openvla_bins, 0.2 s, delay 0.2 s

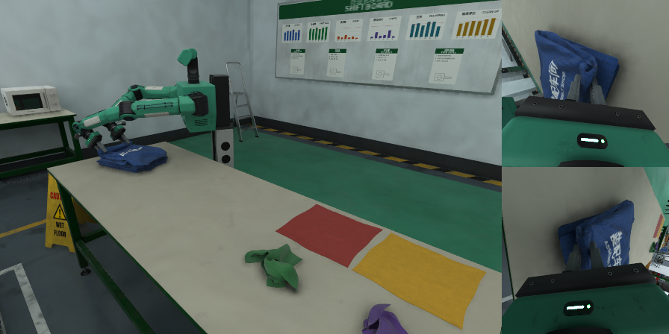R -837 -158 1945, 65 76 4, 67 -55 -50, 18. L -908 -93 1776, 65 76 4, -67 54 50, 18. Base. Camera 1459, 0 -93 -37

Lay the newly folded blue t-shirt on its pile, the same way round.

128 128 128 128 128 128 87 128 129 128 128 128 128 82 128 128 128
